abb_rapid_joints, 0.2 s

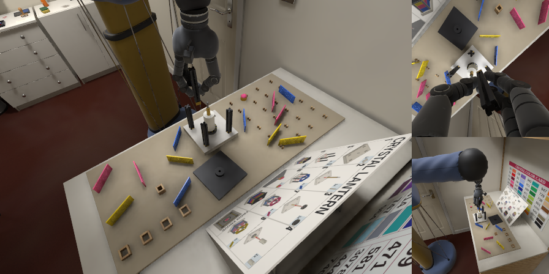R joints 105 52 -119 117 -75 2 -50, 635 -341 1111, -6 -4 -100, -92 -39 7, 0, tips 0 -13 176, 15 16 179, -15 2 174. Torso joints 929. Base. Camera 952 -676 1472, -41 45 -79, 80 60 -7
MoveAbsJ [104.9,52.2,-118.9,117.4,-74.6,2.2,-50.4], vmax, fine, tool0;
g_MoveTo 0.0;
Set_thumb [0.0,-12.8,176.0];
Set_index [15.2,16.1,178.8];
Set_middle [-15.2,1.6,174.3];
Set_torso [929.1];
Set_base [0.0,0.0,0.0];

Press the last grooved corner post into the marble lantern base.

MoveAbsJ [103.1,47.6,-118.9,118.8,-72.9,1.0,-53.0], vmax, fine, tool0;
Set_thumb [0.0,-2.3,171.6];
Set_index [15.2,-1.4,171.3];
Set_middle [-15.2,0.8,173.9];
Set_torso [925.9];
Set_base [0.0,0.1,0.0];
